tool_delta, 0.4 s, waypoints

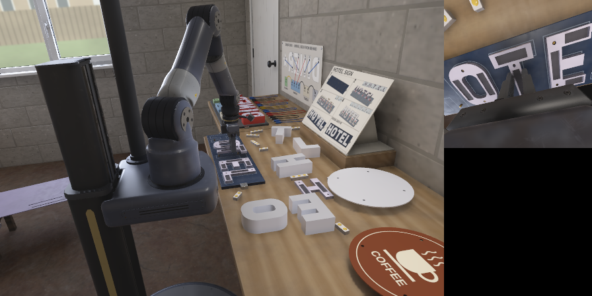R 12 497 1190, 0 100 0, 14 0 -99, 19. Base. Camera 540, -3 38 92, 100 7 0

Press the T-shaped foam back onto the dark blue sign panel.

R498499504500499501491 B500500500
